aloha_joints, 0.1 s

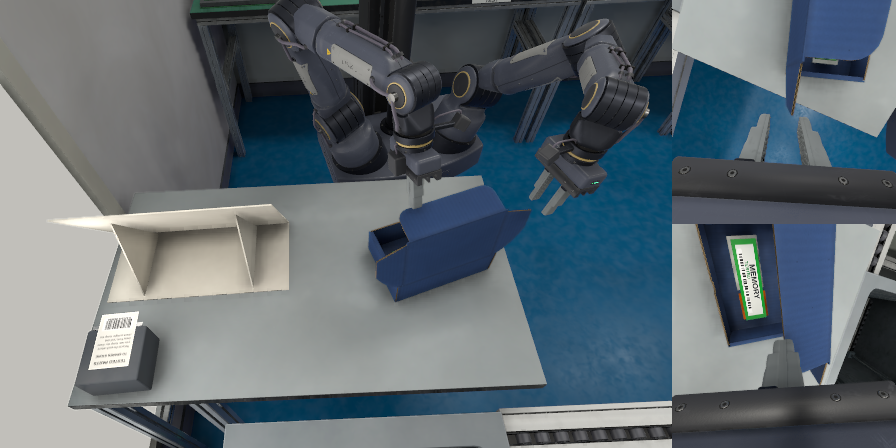R joints -17 12 6 84 -25 77 -70, 478 -161 246, 28 2 -96, 96 8 28, 0. L joints 1 43 51 55 -41 99 -48, 539 80 229, 2 -17 -99, -100 -9 0, 30. Torso joints 431. Base. Camera 946 -422 891, -58 13 -81, 26 96 -4
[0.021, 0.744, 0.884, 0.961, -0.707, 1.737, -0.831, 0.27, -0.303, 0.217, 0.110, 1.462, -0.441, 1.340, -1.218, 0.00, 0.431, 0.000, 0.000, 0.000]

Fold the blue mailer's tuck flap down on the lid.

[0.021, 0.744, 0.885, 0.961, -0.707, 1.736, -0.831, 0.27, -0.286, 0.237, 0.101, 1.510, -0.445, 1.271, -1.214, 0.00, 0.431, 0.000, 0.000, 0.000]
